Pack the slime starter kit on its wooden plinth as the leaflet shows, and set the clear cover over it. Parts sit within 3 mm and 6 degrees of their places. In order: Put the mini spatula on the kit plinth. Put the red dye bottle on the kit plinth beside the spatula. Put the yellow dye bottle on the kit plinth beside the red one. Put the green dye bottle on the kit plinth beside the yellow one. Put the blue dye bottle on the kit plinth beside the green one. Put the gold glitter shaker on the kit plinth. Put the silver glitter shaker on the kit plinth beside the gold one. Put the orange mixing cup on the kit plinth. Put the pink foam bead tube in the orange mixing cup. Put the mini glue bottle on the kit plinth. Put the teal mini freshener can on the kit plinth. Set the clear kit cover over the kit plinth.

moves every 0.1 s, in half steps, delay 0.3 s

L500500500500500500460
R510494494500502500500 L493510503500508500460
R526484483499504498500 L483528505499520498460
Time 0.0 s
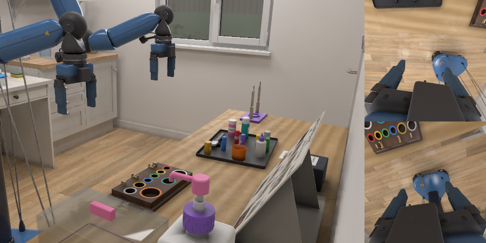C517 R430567498500600500443500418094e352525500 L487559592500600500443500418094e411525590

R542472470500506496500 L475542508499530498500
R554462457500510496500 L473546509499534498460
R563452447500512496500 L471550508497536499460
R564448444498510496500 L469552508497536499463
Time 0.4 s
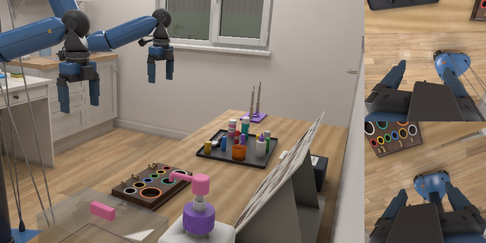C517 R434564495501600500441500419094e354523500 L485563592501600500435500424084e409526591

R560446441498510496500 L469550508499536498500
R555444439500512494500 L469550508499536498500
R550440437500512494500 L467550509497536499500
R547438436498512494500 L467550509497536499500
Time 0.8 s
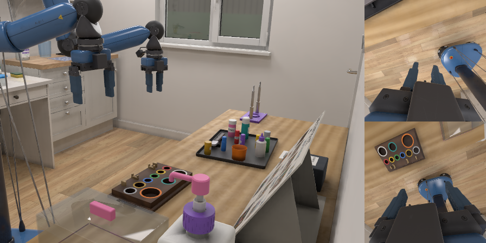C517 R448554483504600499435502424094e367516495 L478574594501600498416500445027e400529591

R542436433498510496500 L470550510497536499500
R538436433498510496500 L470548510497536499500
R535434432498512494500 L469550508497536499500
R531434432498512494500 L469550508497536499500
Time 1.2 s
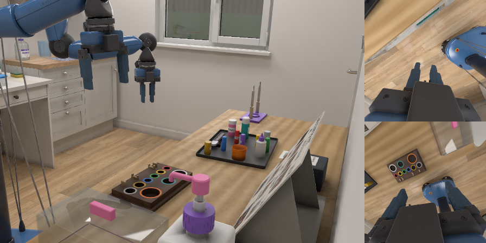C517 R459540469508600498428504430094e378506488 L471586596501600496404500471026e392531591

R526432431498510494500 L469548508497534499500
R522430433498510496500 L471546508497534499500
R517430435498510496500 L474538506498528501500
R512434439498510496500 L481526506500520500500
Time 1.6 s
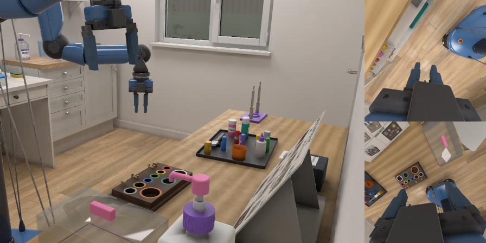C517 R466526453511599496423506437094e387495480 L465597599500600493400500499026e386531591

R508446449498508496500 L491516504500512500500
R505460464498506496500 L496506502
R502476478
hold
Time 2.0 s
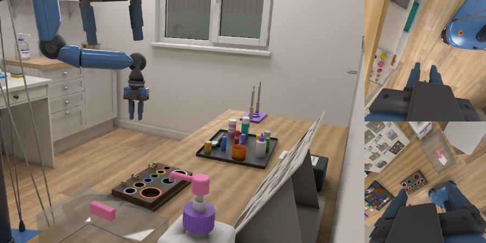C517 R469511439513599495418508443094e392482471 L460605600499600492402500518026e383531591

hold
hold
B501502499
B505506497
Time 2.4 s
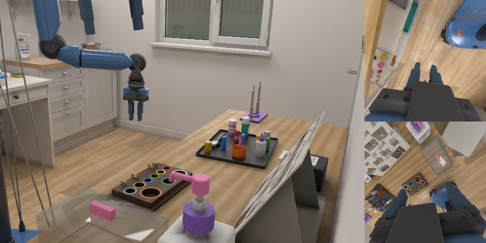C517 R470507435514599494417509444094e393478468 L460605600499600492402500519026e383531591

B510513494
B515519491
B519525488
B523529486
B526534484
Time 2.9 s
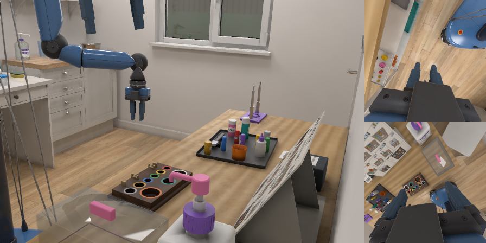C517 R472506434515599494417509445094e398478469 L464604599499600492402501520026e390531592

B529537482
B531540481
B532541480
B533542479
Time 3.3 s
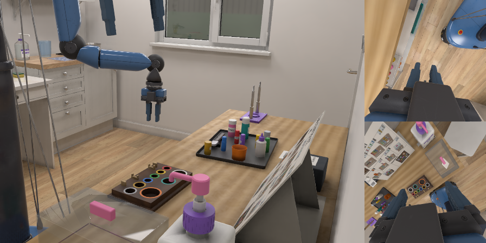C517 R482507434514599493415509449094e407478471 L481605599498600492403500524026e404531594

B534543479
B533542480
B531539481
B529537482
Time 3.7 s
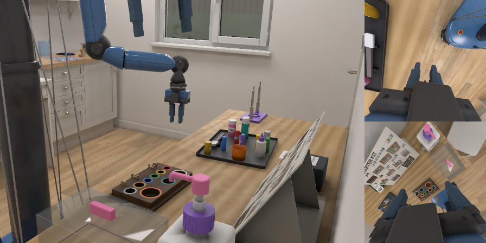C517 R496507431514599492412509454094e424478473 L505605596498600492404500530026e428531596

B526534484
B522529486
B518524488
B514519491
